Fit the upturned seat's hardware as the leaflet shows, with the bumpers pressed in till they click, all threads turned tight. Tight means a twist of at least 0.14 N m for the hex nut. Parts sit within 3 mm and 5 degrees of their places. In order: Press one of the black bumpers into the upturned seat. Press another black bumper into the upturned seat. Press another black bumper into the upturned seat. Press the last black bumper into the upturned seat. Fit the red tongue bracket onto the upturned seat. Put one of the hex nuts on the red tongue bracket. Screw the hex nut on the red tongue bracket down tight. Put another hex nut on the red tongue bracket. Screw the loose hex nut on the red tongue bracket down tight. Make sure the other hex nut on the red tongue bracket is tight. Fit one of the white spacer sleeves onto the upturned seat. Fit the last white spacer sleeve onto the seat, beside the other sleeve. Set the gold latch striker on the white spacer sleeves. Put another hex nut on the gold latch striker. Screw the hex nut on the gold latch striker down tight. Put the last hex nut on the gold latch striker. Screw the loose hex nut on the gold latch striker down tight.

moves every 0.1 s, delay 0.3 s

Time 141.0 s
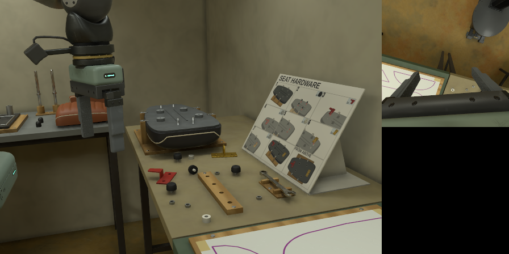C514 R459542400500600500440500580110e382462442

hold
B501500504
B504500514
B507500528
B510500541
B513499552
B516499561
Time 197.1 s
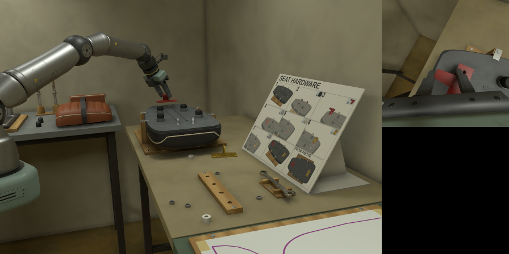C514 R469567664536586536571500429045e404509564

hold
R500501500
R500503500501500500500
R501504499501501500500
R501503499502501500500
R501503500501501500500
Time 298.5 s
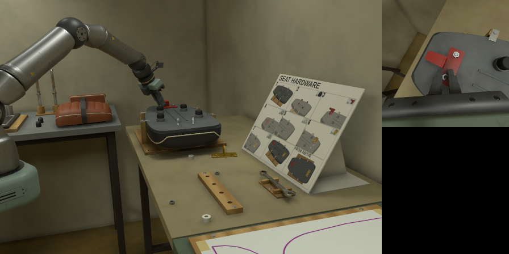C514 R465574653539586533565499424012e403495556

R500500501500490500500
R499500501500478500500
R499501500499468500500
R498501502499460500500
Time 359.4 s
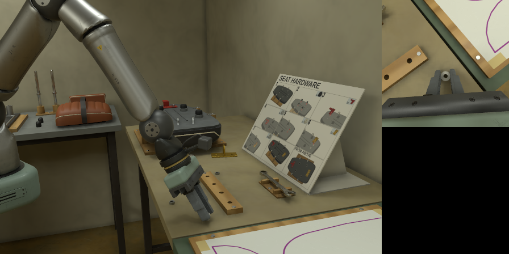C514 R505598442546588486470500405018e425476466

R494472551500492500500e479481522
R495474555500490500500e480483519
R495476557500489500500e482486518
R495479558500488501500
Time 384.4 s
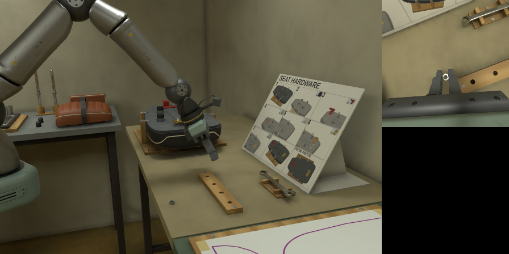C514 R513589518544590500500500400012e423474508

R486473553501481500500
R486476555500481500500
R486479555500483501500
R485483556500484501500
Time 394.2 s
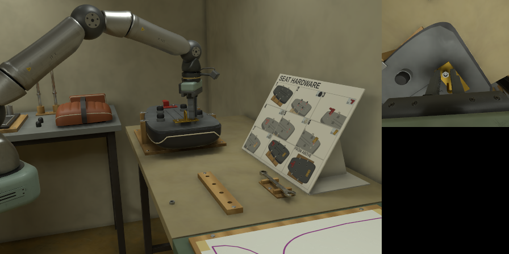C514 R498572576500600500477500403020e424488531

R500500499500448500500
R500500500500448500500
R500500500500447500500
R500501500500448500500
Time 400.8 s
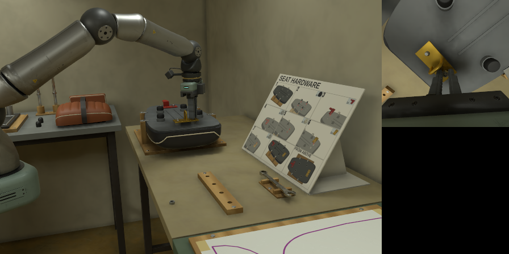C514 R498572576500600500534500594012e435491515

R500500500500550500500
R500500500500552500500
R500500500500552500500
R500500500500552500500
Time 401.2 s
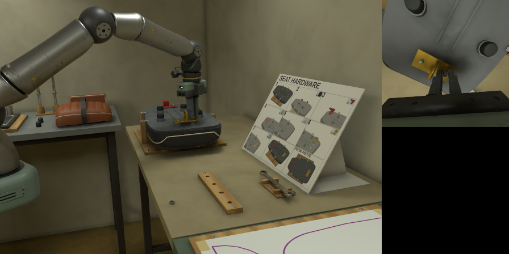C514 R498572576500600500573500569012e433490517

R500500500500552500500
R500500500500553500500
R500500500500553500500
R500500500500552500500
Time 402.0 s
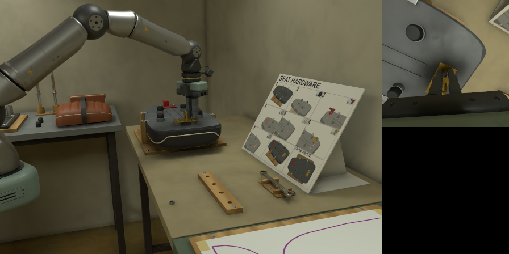C514 R498572576500600500566500425012e427488526

R501500500500539500500
R501500500500528500500
R501500500500518500510
R501500500500508500508
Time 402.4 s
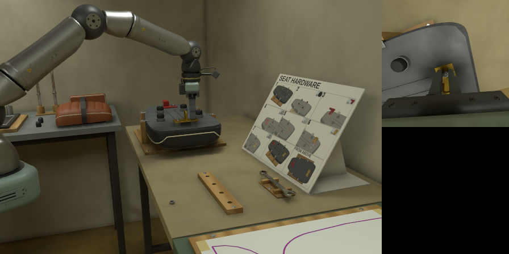C514 R498572576500600500496500400012e425488529

R500500500500502500500
hold
R499500500500497500500
R500498500500482500500
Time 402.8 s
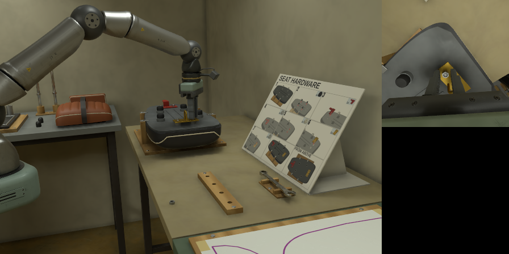C514 R498572576500600500466500406020e424488531

R500496500500465500500
R500497500500455500500
R500499500500450500500
R500500500500448500500
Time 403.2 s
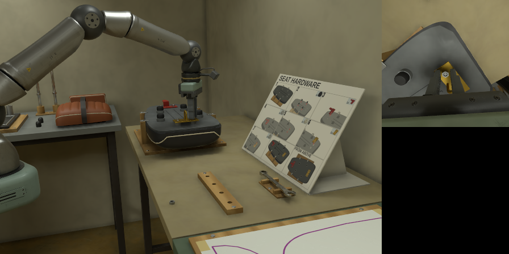C514 R498572576500600500477500403020e424488530

R500500499500448500500
R500500499500448500500
R500500500500447500500
R500500500500448500500
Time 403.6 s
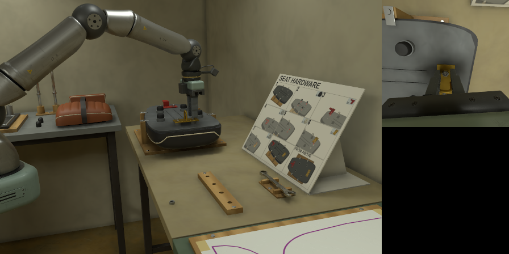C514 R498571576500600500549500413020e426487526

R500500500500448500500
R500501500500448500500
R500501500500448500500
R500500500500447500500
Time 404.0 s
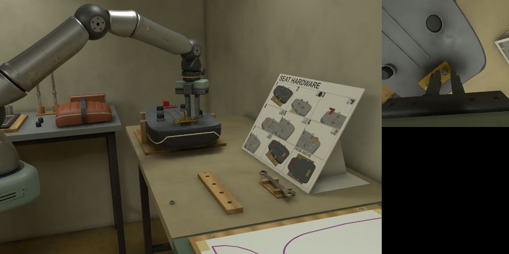C514 R498571576500600500597500474020e429488522

R500500500500449500500
R500501500500455500500
R500502500500461500500
R500503500500472500500
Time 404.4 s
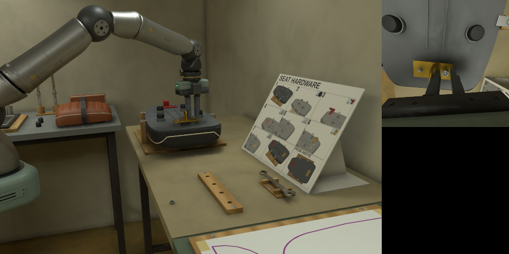C514 R498571576500600500585500553020e432489518

R500503500500482500480
R500501500500491500500
hold
hold
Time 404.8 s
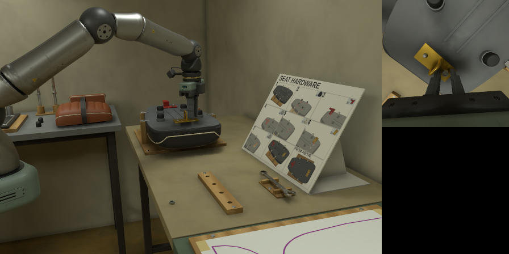C514 R498572576500600500542500591020e435491516

hold
hold
R500500500500518500500
R500500500500537500500
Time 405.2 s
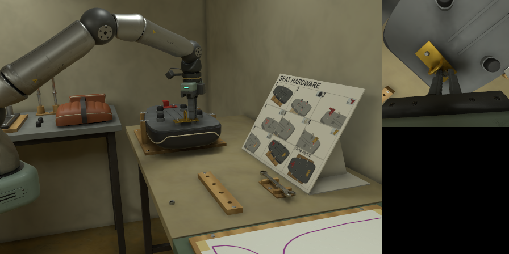C514 R498573576500600500534500594012e435491515

R500500500500546500500
R500500500500550500500e495496505
R500500500500552500500
R500500500500552500500
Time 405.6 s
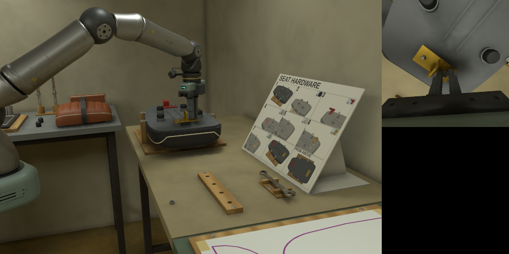C514 R498573576500600500559500581012e434491517

R500500500500552500500
R500500500500552500500
R500500500500552500500
R500500500500552500500
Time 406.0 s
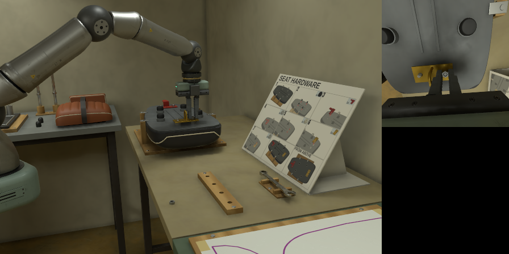C514 R498573576499600500599500515012e431489520

R500500500499552500500
R501500500500552500500
R501500500500552500500
R501500500500551500500
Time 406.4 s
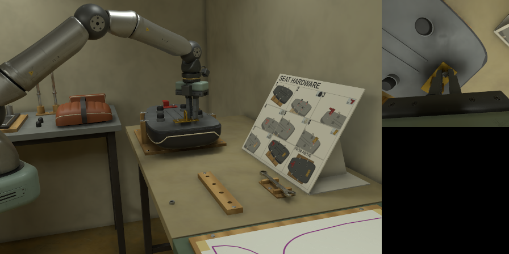C514 R498573576500600501580501440012e428488524

R501500500500546500500
R501500500499539500500
R501500500499528499500
R501500500500518499510
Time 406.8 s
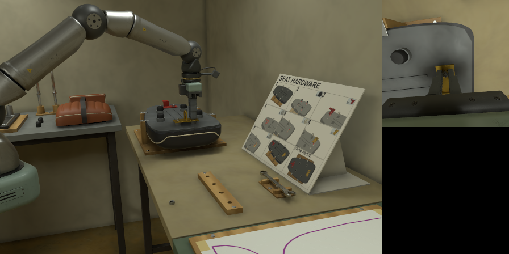C514 R498573576500600501512501401012e425487529

R501500500500509500508
hold
hold
R500500499500497500500
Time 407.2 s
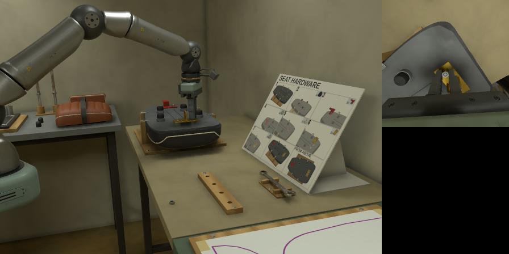C514 R498573576500600500467500405022e423488532

R500498500500482500500
R500496500500465500500
R500497500500455500500
R499499500500450500500
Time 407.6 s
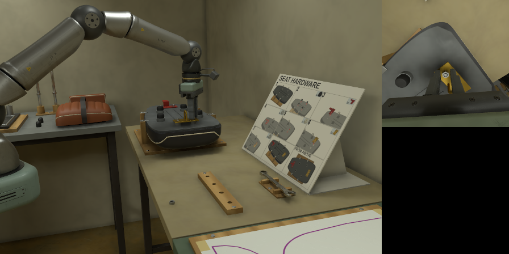C514 R498573576500600500467500406020e424488532

R499500500500448500500
R500500500500448500500
R501500500500448500500
R500500500500448500500
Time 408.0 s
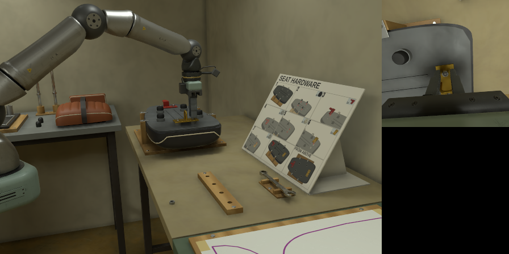C514 R498572576500600500530500405020e426487528

R500500500500448500500
R500500500500448500500
R500500500500448500500
R500500500500447500500e510504488
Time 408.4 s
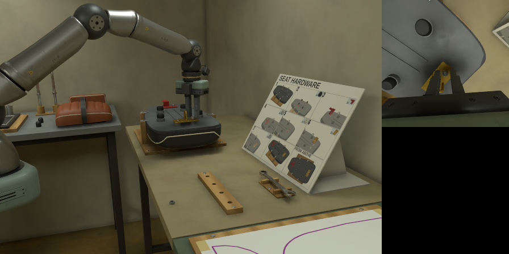C514 R498571576500600500590500456020e428488524

R500500500500448500500
R500500499500449500500
R499501500500454500500
R500503500500461500500
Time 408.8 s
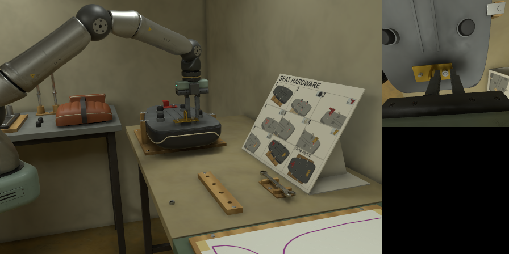C514 R498571576500600500594500534020e432489519

R500503500500472500500
R500502500500482500480
R500501500500491500500
hold
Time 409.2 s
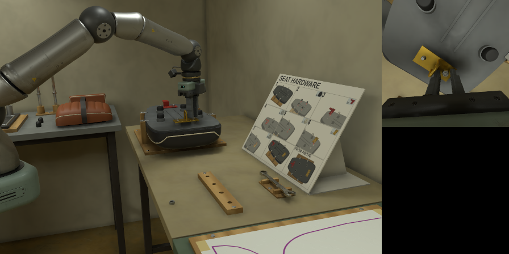C514 R498572576500600500549500587020e434490515

hold
R500500500500504500500
R500501500500518500500
R500501500500535500500
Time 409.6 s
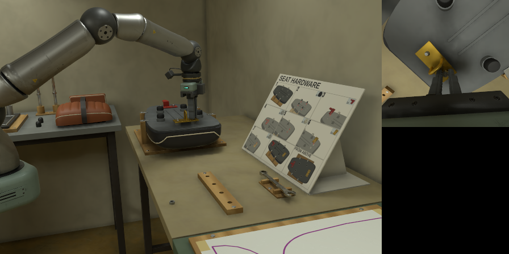C514 R498572576500600500534500594012e435491515

R500501500500545500500
R500501500500550500500
R500501500500552500500
R500501500500552500500
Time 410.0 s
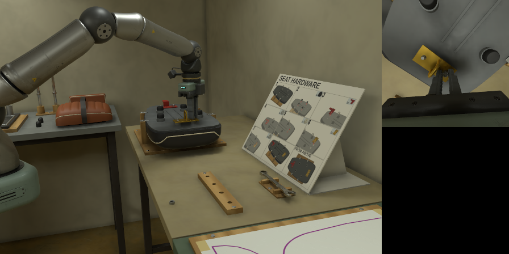C514 R498573576500600500559500581012e434490516

R500501500500552500500
R500501500500552500500
R500501500500552500500
R500501500500552500500
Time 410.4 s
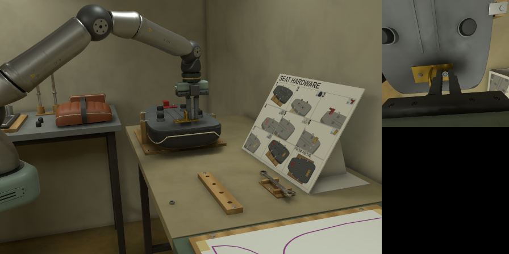C514 R498573576500600500599500516012e431488520

R500501500500552500500
R500501500500552500500
R500501500500552500500
R501501500500552500500
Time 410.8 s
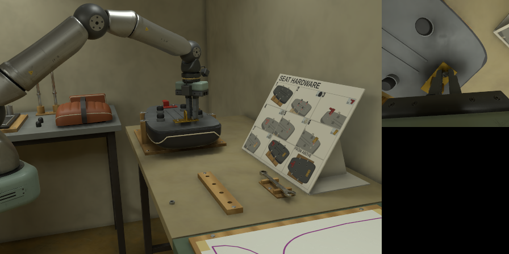C514 R498573576500600500580500440012e428487525

R501501500500546500500
R501501500500538500500
R501500500500528500500
R501500500500518500510
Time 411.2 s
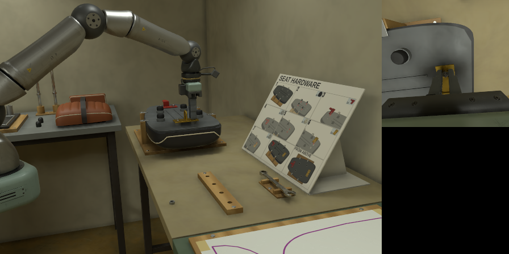C514 R498573576500600500512500401012e425487529

R501500500500509500508
hold
hold
R499500500500497500500
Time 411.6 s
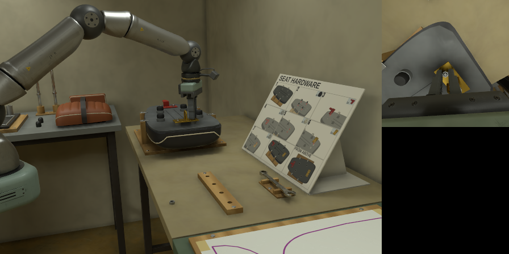C514 R498573576500600500468500405017e423488532

R500498500500482500500
R500496500500465500500
R500497500500455500500
R500499500500450500500e509500487
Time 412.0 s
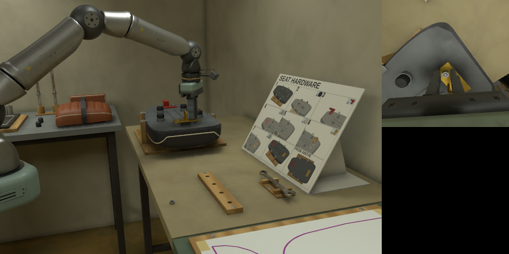C514 R498573576500600500467500406020e423488532

R500500500500448500500
R500500499500448500500
R500500500500448500500
R500500500500448500500
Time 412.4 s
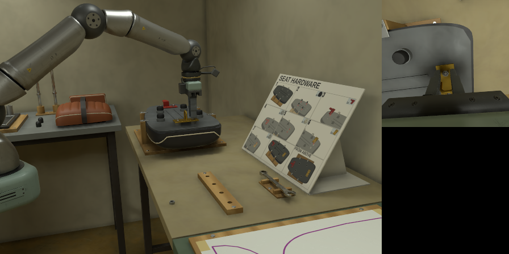C514 R498572576500600500530500405020e426487528

R500500500500448500500
R500500500500448500500
R500500500500447500500
R500500500500448500500
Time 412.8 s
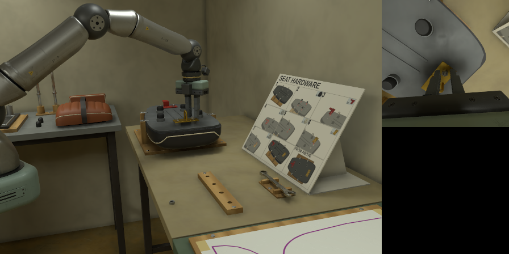C514 R498572576500600500590500456020e429488523

R500500500500448500500
R500501500500449500500
R500502500500454500500
R500502500500461500500
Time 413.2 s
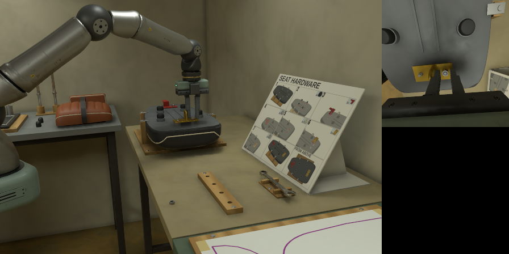C514 R498571576500600500594500534020e432489519

R499502500500472500500
R499502500500482500480
R500502500500491500500
hold
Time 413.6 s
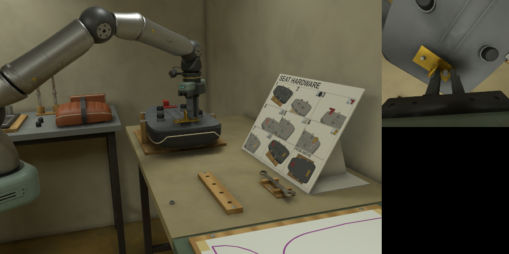C514 R498572576500600500550500587020e434491516

hold
hold
hold
R500501500500519500500
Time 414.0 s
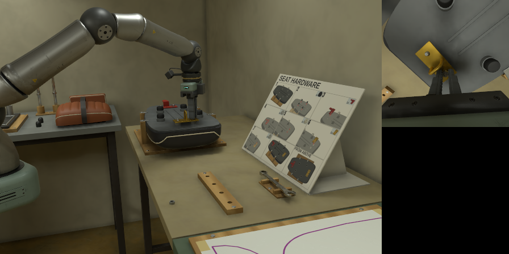C514 R498572576500600500534500594012e435491515

R500501500500537500500
R500501500500546500500
R500501500500551500500
R500501500500552500500
R500501500499552500500
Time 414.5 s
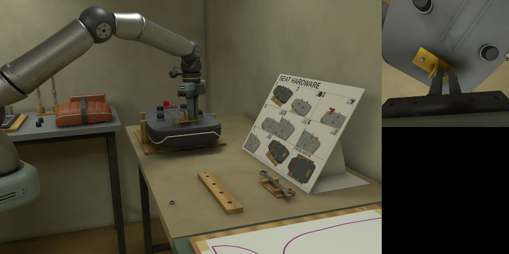C514 R498572576500600500565500576012e434490516

R500501500499552500500
R500501500500552500500
R500501500500552500500
R500501500500553500500
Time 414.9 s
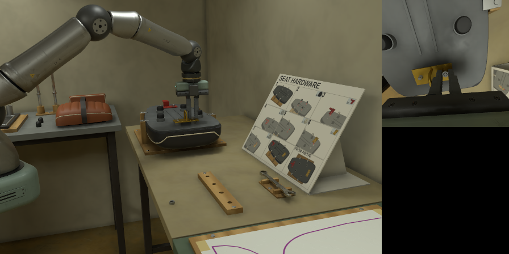C514 R498573576500600500600500506012e431489521

R500501500500553500500
R500501500500552500500e496500507
R500501500500552500500
R500501500500551500500
